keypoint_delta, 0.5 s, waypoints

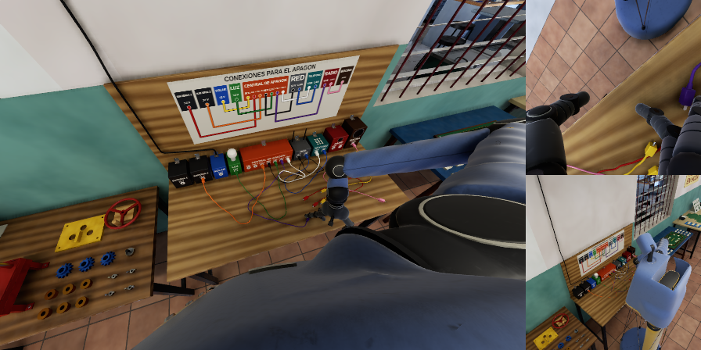R 338 834 301, 22 97 -13, -83 26 50, 119, tips 0 -52 177, 15 128 154, -15 51 178. Base. Head -20 54. Camera 880, 0 81 58, 100 0 0

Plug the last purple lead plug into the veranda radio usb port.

R497493501502493497512502491t500499500i500498502m500500500 B500500500
